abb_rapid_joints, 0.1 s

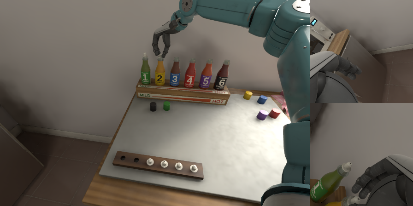R joints -37 128 52 66 113 -51 0, 677 -426 238, 10 2 -99, 99 13 10, 19, tips 15 29 124, 24 62 125, 7 64 125. L joints 126 84 -58 118 96 -105 34, 402 398 323, 0 0 -100, -100 0 0, 96, tips 15 12 123, 21 -106 124, 4 -106 125. Torso joints 183. Base. Head -36 39. Camera 194 -50 446, 63 -45 -63, -58 -81 0
T_ROB_R: MoveAbsJ [-37.5,127.8,52.3,66.0,113.2,-51.1,-0.5], vmax, fine, tool0;
T_ROB_R: g_MoveTo 18.7;
T_ROB_R: Set_thumb [14.9,29.1,124.3];
T_ROB_R: Set_index [24.0,62.0,125.5];
T_ROB_R: Set_middle [6.5,63.6,125.4];
T_ROB_L: MoveAbsJ [125.9,84.3,-58.4,117.6,96.4,-105.1,33.8], vmax, fine, tool0;
T_ROB_L: g_MoveTo 96.0;
T_ROB_L: Set_thumb [15.2,12.0,123.1];
T_ROB_L: Set_index [21.2,-105.7,124.2];
T_ROB_L: Set_middle [4.1,-106.2,125.3];
Set_torso [182.6];
Set_base [0.0,0.0,0.0];
Set_head [-35.5,38.7];

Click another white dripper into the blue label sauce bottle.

T_ROB_R: g_MoveTo 20.5;
T_ROB_R: Set_thumb [14.9,29.2,124.3];
T_ROB_R: Set_index [23.6,65.1,125.5];
T_ROB_R: Set_middle [6.5,64.6,125.5];
Set_base [-0.2,0.1,0.0];
